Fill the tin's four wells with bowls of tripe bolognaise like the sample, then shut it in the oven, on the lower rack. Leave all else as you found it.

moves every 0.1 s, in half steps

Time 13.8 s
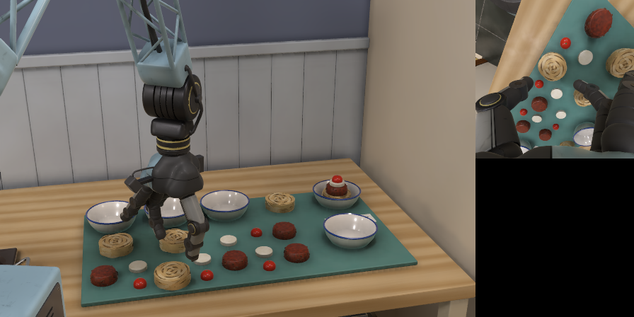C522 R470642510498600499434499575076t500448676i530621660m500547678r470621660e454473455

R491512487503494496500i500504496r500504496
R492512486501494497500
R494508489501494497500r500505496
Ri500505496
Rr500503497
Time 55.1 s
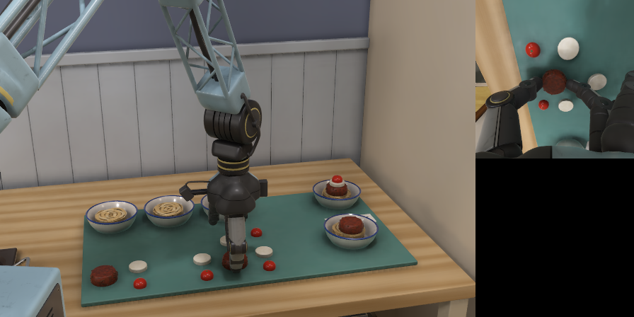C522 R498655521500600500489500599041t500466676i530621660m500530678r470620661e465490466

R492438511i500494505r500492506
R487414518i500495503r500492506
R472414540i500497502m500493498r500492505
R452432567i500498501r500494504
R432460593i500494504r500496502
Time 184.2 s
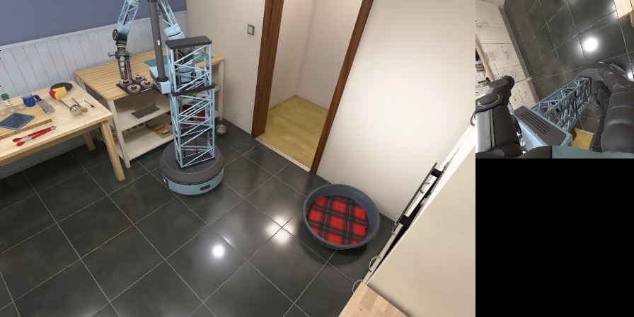C542 R297748752515572432481569570150t500412676i530586678m500586678r470585678e354604792

R488430394437512489500
R492432394439512489500e457524521
R495436397441512489500e454528519
R497442403445512490500e450530519
R496454423453510491500e454528519
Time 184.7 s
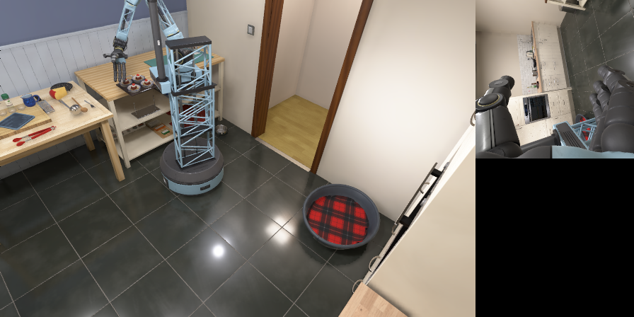C542 R295730725513530406494595530150t500412676i530586678m500586678r470585678e344609796

R498468447466508494500
R499484474480506496500
R499494492
hold
hold
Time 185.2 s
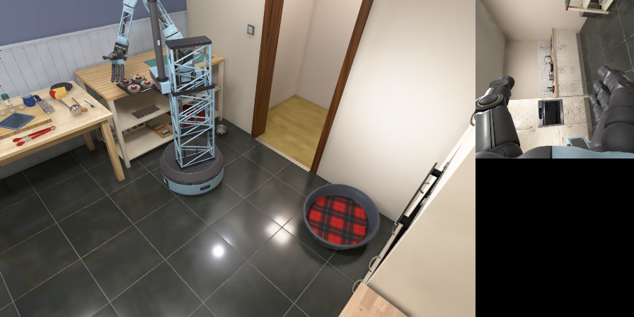C542 R295726718510515402499599515150t500412676i530586678m500586678r470585678e339613798

hold
B498500501
B492500504
B484500507
B476500511
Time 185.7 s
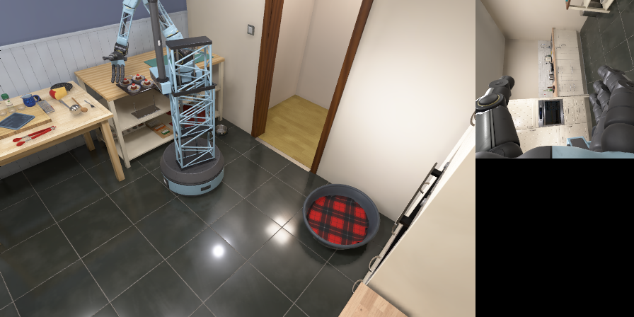C542 R296726716510515402499599514150t500412676i530586678m500586678r470585678e340613795

B469500514
B462499518
B456499521
R502500496 B449499523
B443499524
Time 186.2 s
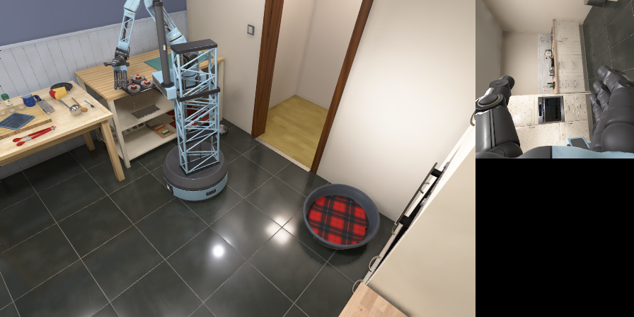C542 R310726691517515402498599514150t500412676i530586678m500586678r470585678e349613774

B438498528
B434498531
B430498532
B426498532
B424498534
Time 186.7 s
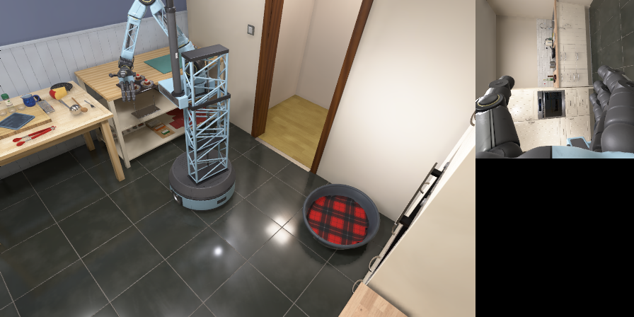C542 R336726652527515405496599514150t500412676i530586678m500586678r470585678e366613739

B422497535
B421497536
B421497535
B422498534
B424497534
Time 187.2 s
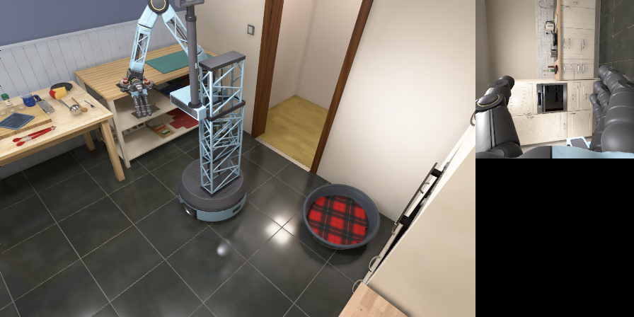C542 R368726614538515408495599514150t500412676i530586678m500586678r470585678e390613700

B426497534
B429498532
B432498528
B437498528
B442498527
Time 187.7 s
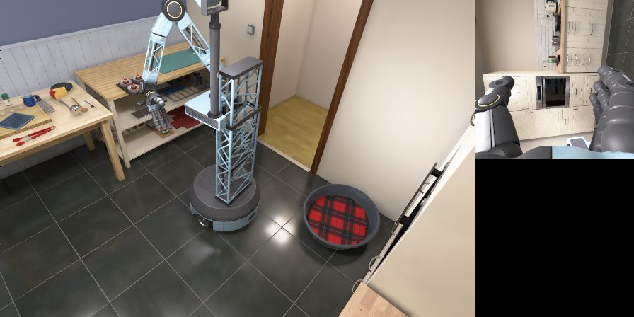C542 R408726577549515414493599513150t500412676i530586678m500586678r470585678e416613669

B448499522
B454499519
B461499517
R498500502 B468499516
B475499511
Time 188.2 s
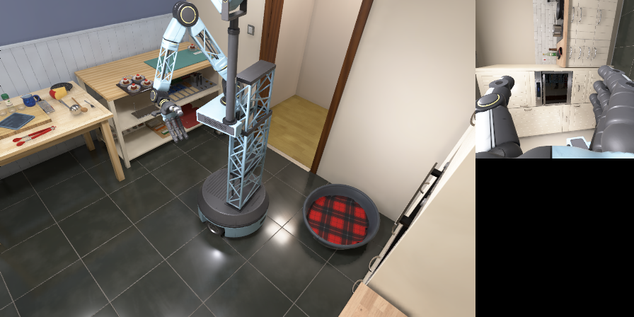C542 R433726558554515417492599512150t500412676i530586678m500586678r470585678e434613650

B482500507
B490500503
B497500504
B500500509
B501500516
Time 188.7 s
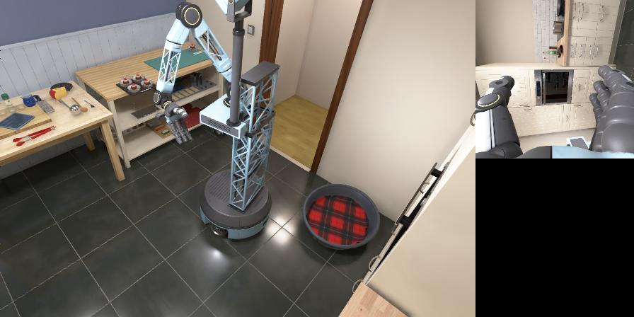C542 R438726555556515418492599512150t500412676i530586678m500586678r470585678e439613646

B500500523
B500500530
R502500500 B500500537
B500500544
B500500551
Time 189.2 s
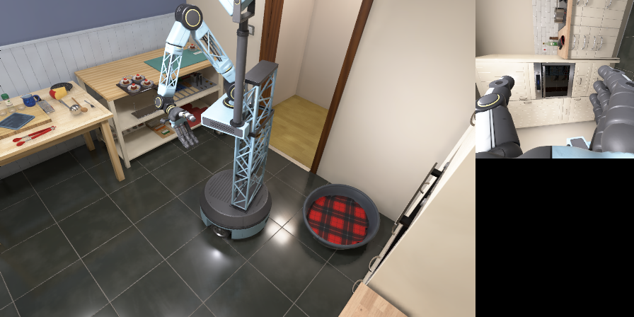C542 R449726547564515425491599511150t500412676i530586678m500586678r470585678e440613638

B500500557
R502498498 B500500562
B499500567
B499500572
B500500576
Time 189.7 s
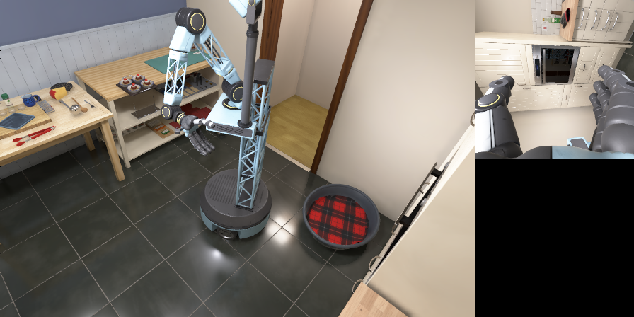C542 R474726534579515441488599509150t500412676i530586678m500586678r470585678e445613621

B500500579
B500500582
B499500584
R502500500 B499500585
B499500586
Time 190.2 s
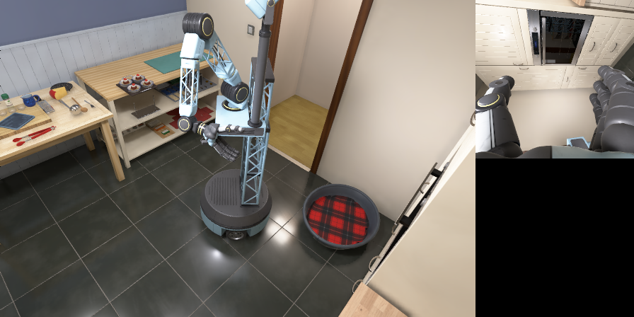C542 R510726526593515466486599505150t500412676i530586678m500586678r470585678e457613601

B500500586
B500499586
B500499584
B499499582
B500499578
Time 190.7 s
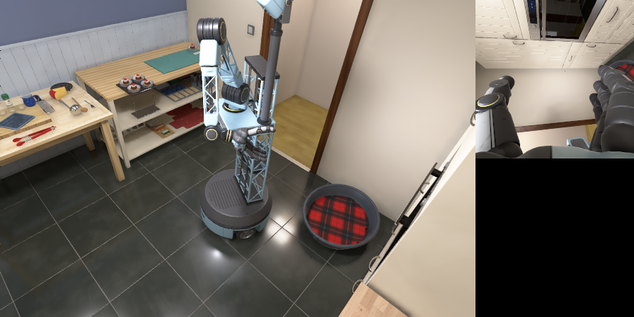C542 R543726528599515492485599501150t500412676i530586678m500586678r470585678e474613586

B500499575
B500499571
B499499567
R500500502 B500499561
B500499556
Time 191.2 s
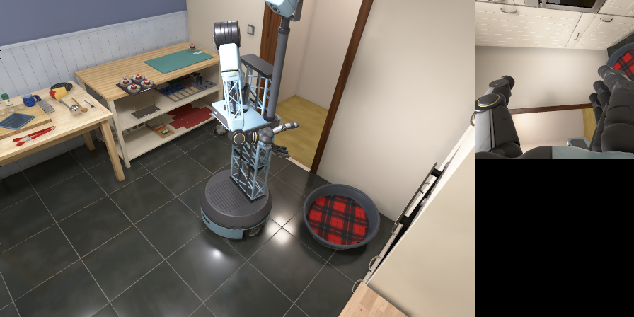C542 R576726540597515518485599497150t500412676i530586678m500586678r470585678e491613577

B500499550
B500499543
R500500500 B500499535
B500499528
B500499521
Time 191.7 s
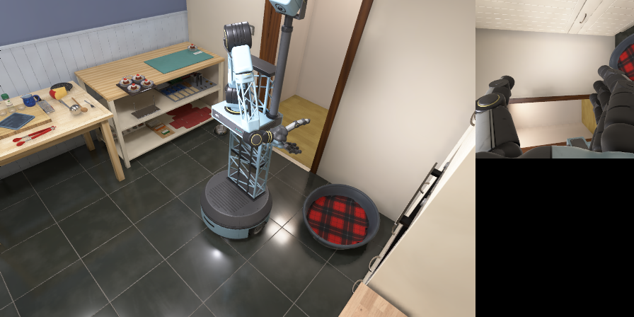C542 R591726549594515532486599495150t500412676i530586678m500586678r470585678e502613574

B500499513
R496498500 B500499506
hold
hold
hold
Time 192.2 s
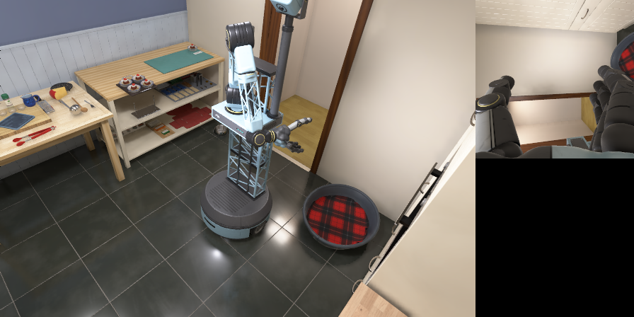C542 R593726551593515534486599495150t500412676i530586678m500586678r470585678e504613574

R519496476501508508500 B500500500
R538492450504516517500
R559486426505524525500
R568484411507530529500
R576480400506534533500
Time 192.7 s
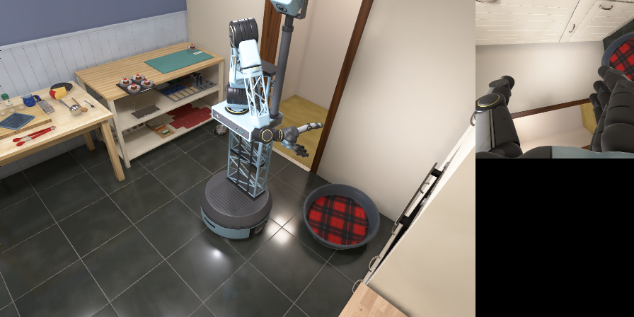C542 R603724537594527522471596502150t500412676i530586678m500586678r470585678e509609579

R580480398506534533500
R580480396506536533500
R580482396506536535500e549488528
R580480398504536535500e552494520
R579480402504534533500e555500510
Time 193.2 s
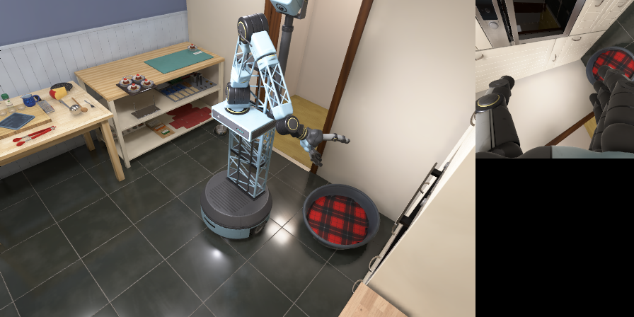C542 R620721514586551502450585517150t500412676i530586678m500586678r470585678e520606585

R570482409505532529500
R561484418503530527500
R556486428501526524500
R554486434502524522500
R552488433504524521500
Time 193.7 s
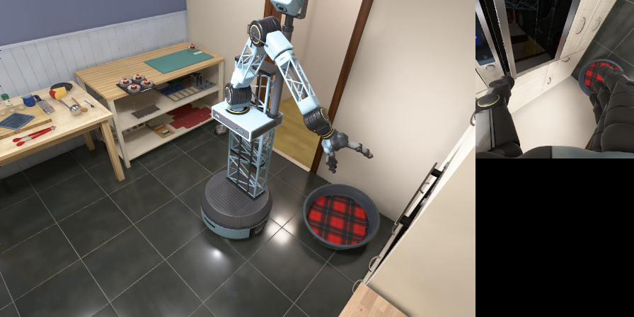C542 R638717491569571484437569534150t500412676i530586678m500586678r470585678e534609584

R551490435504524521500
R551490435502522520500
R551490435502522522500
R552490431504524523500
R554490432504524523500
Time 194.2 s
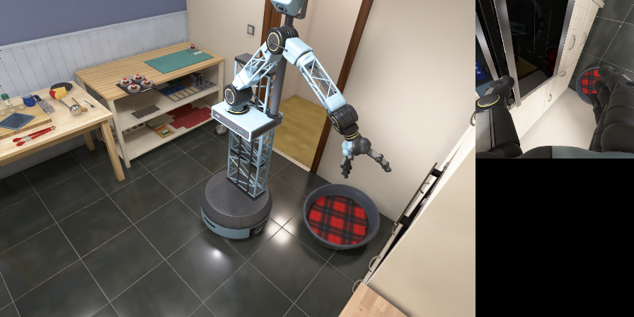C542 R649715476553581477433557547150t500412676i530586678m500586678r470585678e556618582

R554490432504522523500
R554490432502522522500
R549492437502522520500
R542494446500518516500
R526496465501512510500
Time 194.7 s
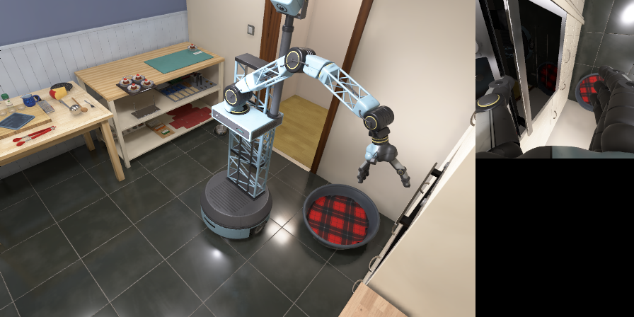C542 R663713459531591472434542563150t500412676i530586678m500586678r470585678e578638575

hold
R500498498
hold
hold
R516514486502500504500
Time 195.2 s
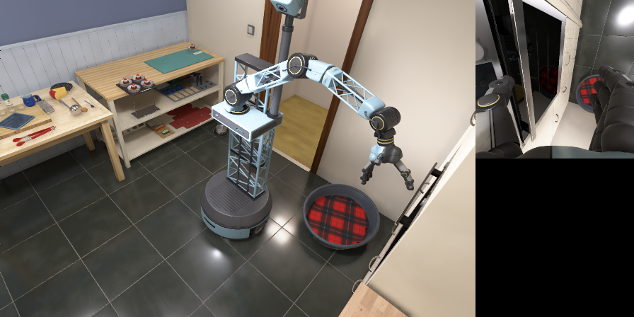C542 R664713456529591471435541564150t500412676i530586678m500586678r470585678e580641573

R529526471507500507500
R534544464509500509500
R528554465507500507500
R523552474506500505500
R518550482504500502500
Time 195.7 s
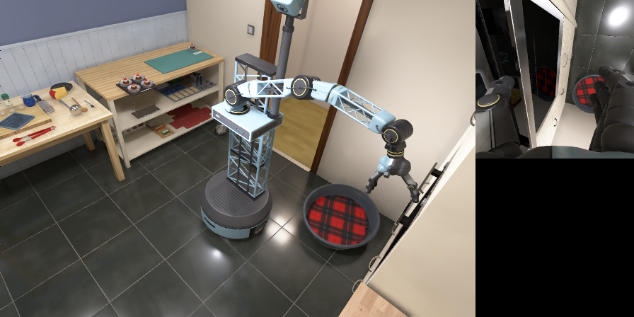C542 R671723449523595477433533567150t500412676i530586678m500586678r470585678e587665559

R509550489
R500542500
R486524517496500498500
R473510529494500495500t500502501
R463512540494500495500t500506502
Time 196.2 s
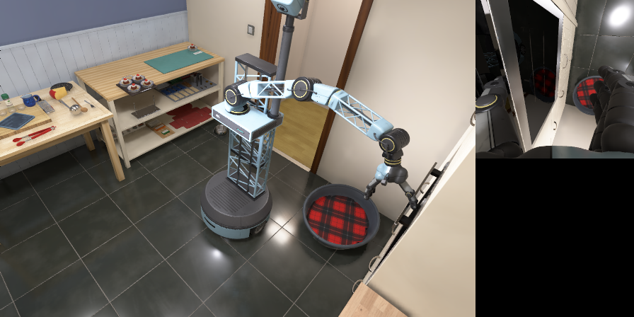C542 R671732449524594476433534566152t500404673i530586678m500586678r470585678e587662561

R457512545495500493500t500510504
R452514551493500493500t500512505
R448518555493500493500t500514506
R443526560491498493500t500515506
R441532562491498491500t500514505
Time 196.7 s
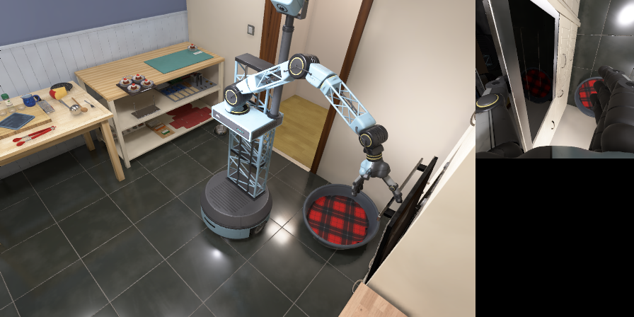C542 R660736460530591470436542564152t500408674i530586678m500586678r470585678e580640574

R438540566489500491500t500514505
R436548569489500489500
R432554573489500489500t500512504
R434556569489498489500
R441558564489498491500e436464499
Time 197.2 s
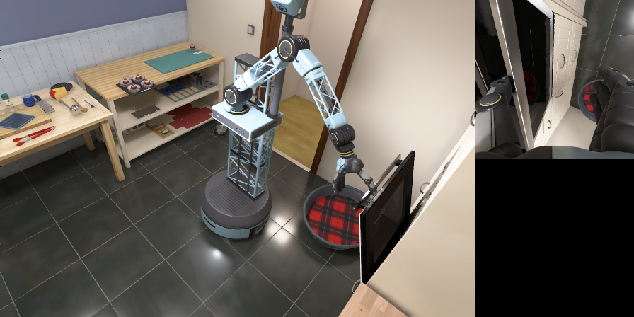C542 R645746474539583461441555559146t500416677i530586678m500586678r470585678e566624582

R447556557491498491500t500506502e437476485
R459546544493500493500t500504501
R468536533494500495500t500502501
R475532525496500496500t500501500
R475532525496498496500t500499500
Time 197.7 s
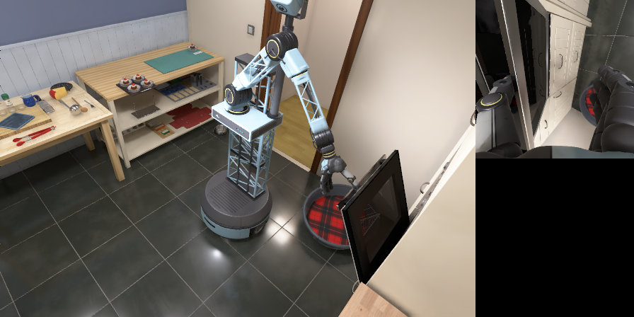C542 R636757484544578455445563555144t500418678i530586678m500586678r470585678e550621575

R475532525496498496500t500498499
R473532525494500495500t500498499
R473538527495500493500t500498499e436522447
R471542529495500493500e436530441
R471544529493498493500e436536439
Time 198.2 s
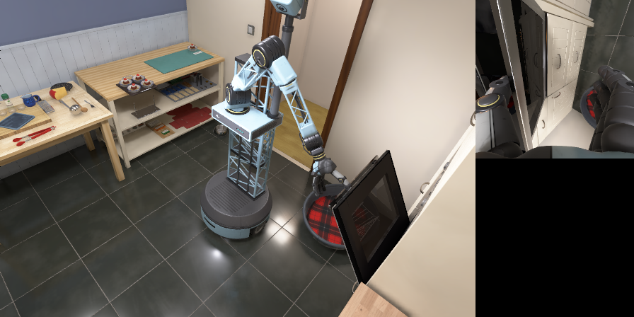C542 R629766490547574452447567552150t500413676i530586678m500586678r470585678e535625562

R471546529493500491500t500501501e438542439
R466562534491500489500
R457582542489500487500t500502501
R453596543487498487500e436602402
R457598540487500487500e450614408
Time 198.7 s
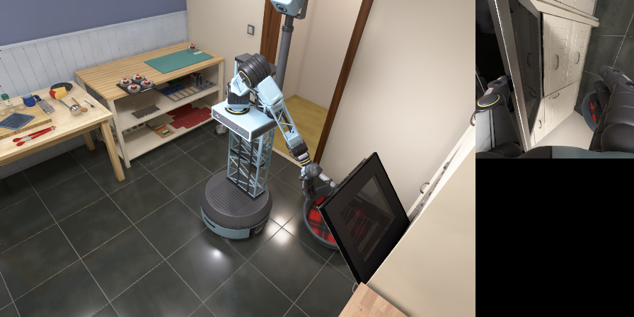C542 R621782498553565446453576546152t500410675i530586678m500586678r470585678e520641543

R464596538487500487500t500505502e461620415
R468598535487500487500e470626422
R471598529487500487500e478632429
R475600527489500487500t500505501e479640435
R477600524489500487500e482644444
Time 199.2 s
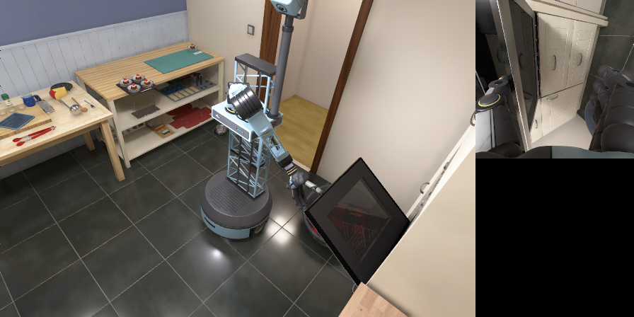C542 R614805506560553440462585537151t500412676i530586678m500586678r470585678e513671525

R478602520489500489500e487646454
R482604518487500489500e492646463
R484608514487500489500e497650472
R487610513487500487500e500650480
R491612509489500487500e501648488
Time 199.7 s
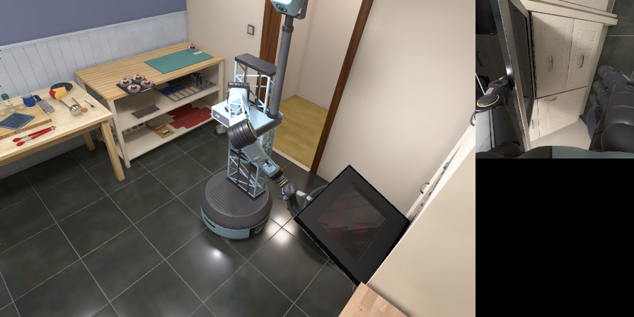C542 R610830509565540435471592528150t500412675i530586678m500586678r470585678e512707516

R493614505489500487500t500504502e500644496
R496610502487500489500e508638505
R498604500489500491500e511626511
R500584498491500491500e511600513
R500566500495500493500t500502501e509576513
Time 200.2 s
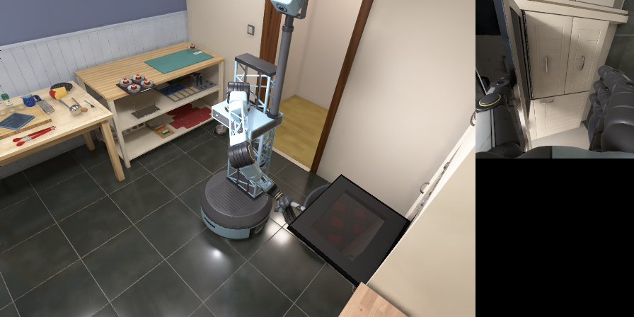C542 R610854509568527432481596519148t500414677i530586678m500586678r470585678e513739517

R500542500496500498500
R502518500t500498499
R500504500500500500500t500497499
Rt500497499
hold
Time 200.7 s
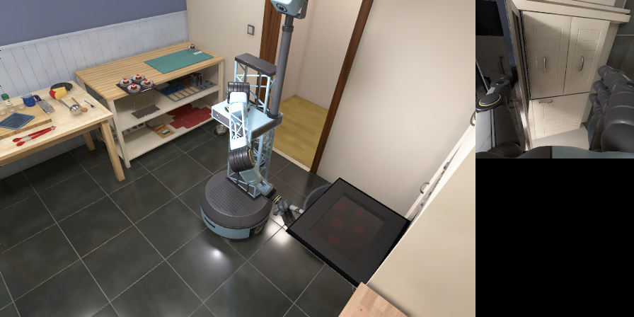C542 R610860509569524432483597517149t500414677i530586678m500586678r470585678e514745518

R498500504
R479498522
R461490540e478500500
R450464551e470478495
R455436545e471454491
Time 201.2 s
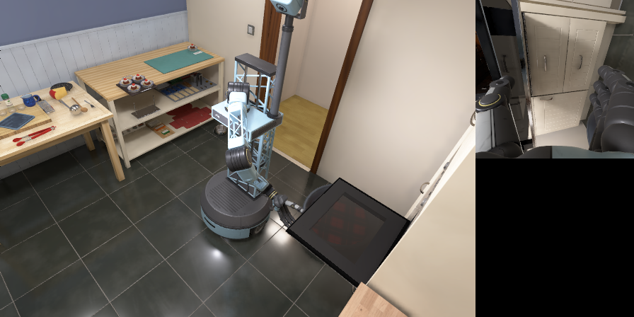C542 R602855517569525432482597518150t500412676i530586678m500586678r470585678e510743518

R473404527e471428489
R491384509e479404488
R504370496e483388490
R509372493
R521374488e494390501
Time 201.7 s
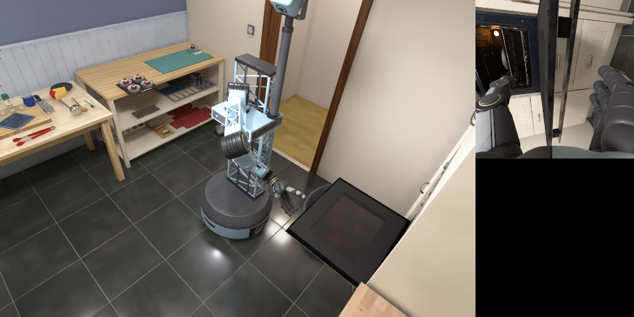C542 R601826518568525432482597518150t500412676i530586678m500586678r470585678e504720516

R536380482e506390505
R559392472e525400509
R574406464e531416511
R585414459e539422512
R589418460e539426512
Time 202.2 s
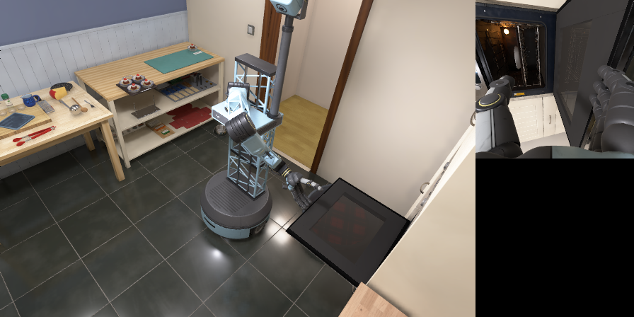C542 R618801510569525432482597518150t500412676i530586678m500586678r470585678e509695518

R585424461e539434514
R579430462e538440516
R564442471e530452515
R547456479e523466513
R523476489
